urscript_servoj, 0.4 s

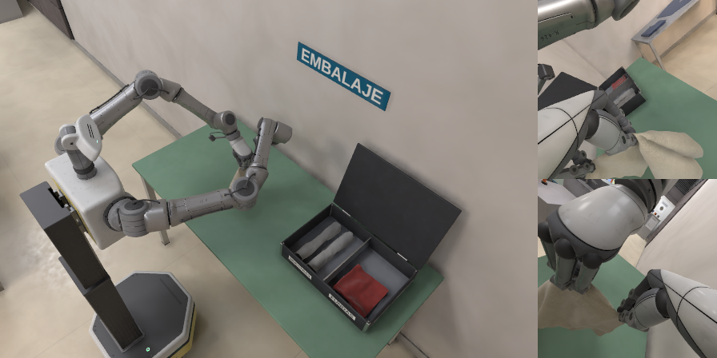R joints 78 44 -56 67 111 -77 -54, 757 -159 308, 4 0 -100, 0 100 0, 0, tips 18 46 134, 26 55 136, 7 48 134, -11 51 131. L joints 122 18 -138 80 29 30 83, 641 -158 308, 7 0 -100, 0 100 0, 0, tips 17 -42 134, 22 -55 135, 6 -53 136, -11 -52 132. Torso joints 792. Base. Camera -143 -1110 1603, 47 47 -75, 72 -69 2
servoj([1.3601, 0.7663, -0.9756, 1.1679, 1.9305, -1.3414, -0.9491]) # right
rq_move(255) # right
set_thumb([0.018, 0.046, 0.134]) # right
set_index([0.026, 0.055, 0.136]) # right
set_middle([0.007, 0.048, 0.134]) # right
set_ring([-0.011, 0.051, 0.131]) # right
servoj([2.1306, 0.3176, -2.4063, 1.3888, 0.5077, 0.5253, 1.4543]) # left
rq_move(255) # left
set_thumb([0.017, -0.042, 0.134]) # left
set_index([0.022, -0.055, 0.135]) # left
set_middle([0.006, -0.053, 0.136]) # left
set_ring([-0.011, -0.052, 0.132]) # left
set_torso([0.792])
set_base([0.000, 0.000, 0.0000])

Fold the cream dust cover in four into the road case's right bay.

servoj([1.3602, 0.7659, -0.9755, 1.1668, 1.9308, -1.3419, -0.9498]) # right
set_thumb([0.021, 0.071, 0.121]) # right
set_index([0.020, 0.037, 0.128]) # right
set_middle([0.005, 0.043, 0.131]) # right
set_ring([-0.011, 0.052, 0.131]) # right
servoj([2.1301, 0.3185, -2.4062, 1.3890, 0.5066, 0.5256, 1.4544]) # left
set_thumb([0.018, -0.059, 0.126]) # left
set_index([0.023, -0.048, 0.131]) # left
set_middle([0.006, -0.052, 0.133]) # left
set_ring([-0.011, -0.059, 0.133]) # left
set_base([0.000, 0.000, -0.0003])
